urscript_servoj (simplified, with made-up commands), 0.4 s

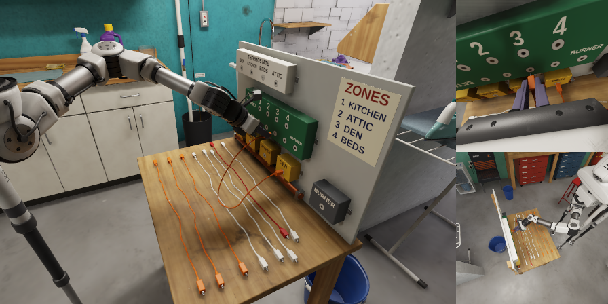R joints -52 106 102 106 130 52 -78, 904 8 209, 78 3 -62, 2 -100 -1, 13. Torso joints 606. Base. Camera 494 -615 585, 34 78 -52, 91 -40 0
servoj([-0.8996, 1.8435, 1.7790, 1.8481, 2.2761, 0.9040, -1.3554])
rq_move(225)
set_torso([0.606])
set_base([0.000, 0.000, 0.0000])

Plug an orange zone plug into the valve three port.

servoj([-0.8721, 1.8347, 1.7828, 1.7925, 2.2589, 0.8893, -1.3244])
rq_move(255)
set_base([0.000, 0.000, -0.0002])
